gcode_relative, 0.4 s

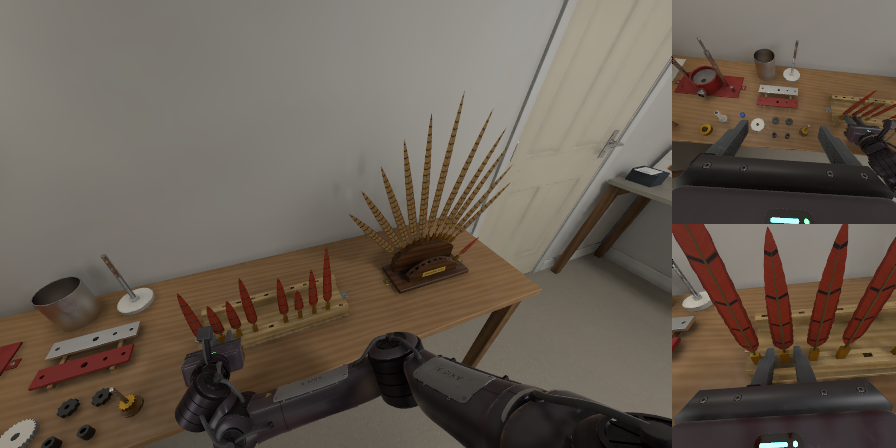R 552 125 52, 87 0 -50, 0 -100 0, 26. L 387 419 326, 71 0 -71, 0 -100 0, 100. Base. Head -20 35. Camera 136 -27 646, 76 -28 -58, -34 -94 0

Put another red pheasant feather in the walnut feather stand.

T1 G91 G1 X0.0 Y0.0 Z0.0 A0.0 B0.0 C0.0 S7.1
